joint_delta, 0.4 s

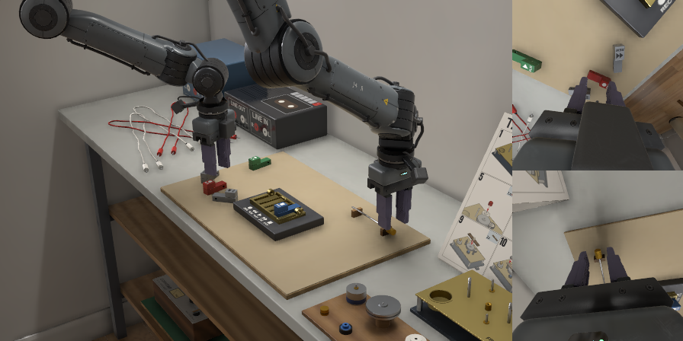R joints 15 11 -19 51 -30 -58 -48, 440 -229 56, 0 0 -100, -100 0 0, 35. L joints -16 13 -23 87 -14 -67 -29, 262 167 75, 0 -1 -100, -92 -40 0, 38. Torso joints 786. Base. Camera -456 -1271 807, 45 79 -42, 86 -51 -5

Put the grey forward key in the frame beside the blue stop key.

L472501597488458532510500 B500500500
